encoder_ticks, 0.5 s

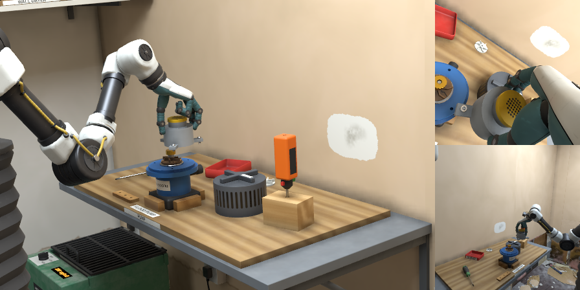R joints 24 18 111 -3 -104 33, 485 -370 258, 0 1 -100, 80 -60 0, 71, tips 15 3 125, 23 89 126, 6 88 125, -10 42 56, -22 41 51. Torso joints 449. Base. Camera -1123 -1270 640, 87 43 -23, 43 -90 -7
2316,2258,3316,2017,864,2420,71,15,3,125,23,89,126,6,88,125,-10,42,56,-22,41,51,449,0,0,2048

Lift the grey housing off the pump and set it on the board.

2178,2238,3223,1899,993,2638,56,16,25,124,23,80,126,6,76,123,-10,41,57,-21,41,52,449,0,0,2048
